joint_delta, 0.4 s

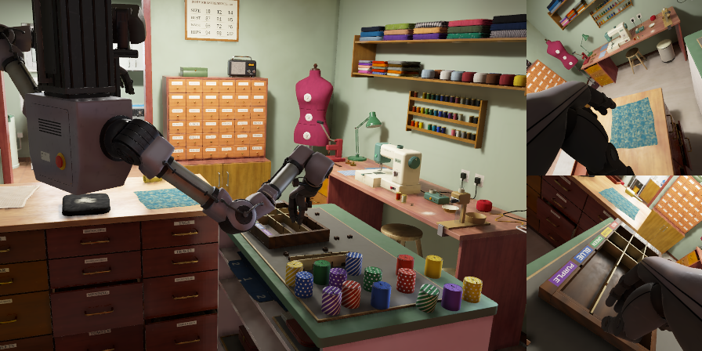R joints 38 31 84 61 -108 -53, 552 -394 1005, -6 -5 -100, 42 90 -7, 14, tips 15 32 125, 22 61 126, 5 61 125, -11 40 66, -27 38 60. L joints 18 138 119 125 -51 25, 416 414 1378, 0 0 -100, -100 0 0, 96, tips 15 12 123, 26 -105 124, 5 -106 125, -16 -106 122, -40 -102 103. Torso joints 803. Base. Camera -741 -1307 1545, 75 62 -24, 64 -77 3

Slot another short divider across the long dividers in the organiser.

R432633526579521491501t500500500i500500500m500500500r500500500l500500500 L499501500500500500500 B500500500
